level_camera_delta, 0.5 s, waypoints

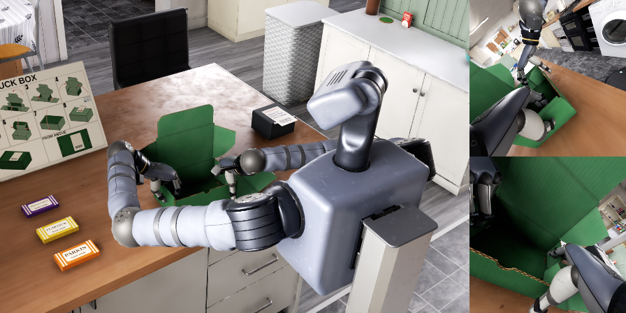R 38 1140 1483, -6 99 14, -40 -16 90, 96, tips 15 -14 122, 21 104 125, 4 107 125, -13 108 121, -28 105 101. L -135 1134 1398, 12 99 5, -91 13 -39, 10, tips 17 -38 122, 24 -64 125, 8 -62 124, -10 -43 56, -22 -42 51. Base. Camera 2129, 3 57 82, 100 -6 0

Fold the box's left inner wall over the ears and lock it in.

R500500500500500500500t500500500i500503499m497504499r503499500l500500500 L500501500500501500490t500470484i496522491m498516492r500500500l500500500 B500500500
